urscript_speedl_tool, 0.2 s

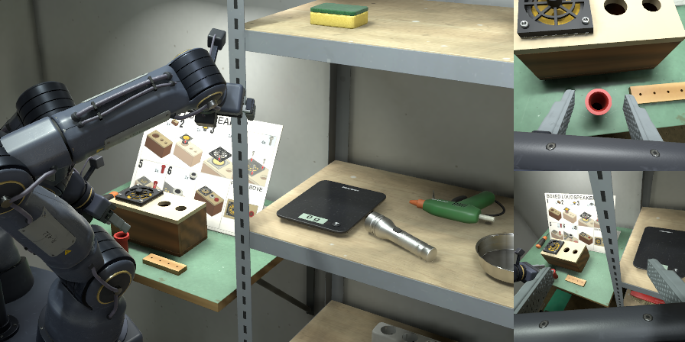R -77 395 1215, 7 50 87, 99 9 -13, 110. L -348 781 1546, 45 76 47, 72 -1 -69, 56. Base. Camera 876, -1 39 92, 100 2 0

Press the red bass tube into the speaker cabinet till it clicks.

speedl(in_tool([0.000, 0.000, 0.000, 0.00, 0.00, 0.00]), a=5) # right
rq_move(0) # right
speedl(in_tool([-0.026, 0.002, 0.090, 0.02, -0.01, 0.02]), a=5) # left
rq_move(124) # left
set_base([0.000, 0.000, 0.00])
